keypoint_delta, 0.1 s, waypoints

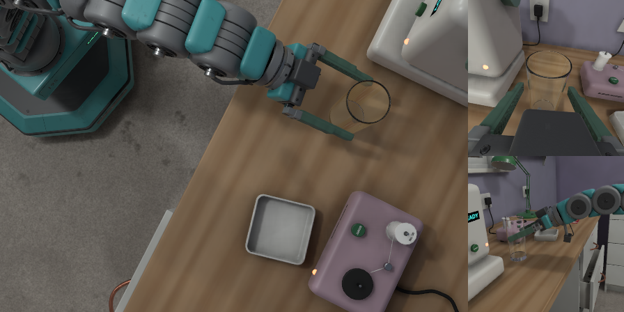R 182 755 134, 85 43 -31, -34 0 -94, 80. Camera 1608, 0 100 8, 100 0 0

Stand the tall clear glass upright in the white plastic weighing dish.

R519505492491499470514498530
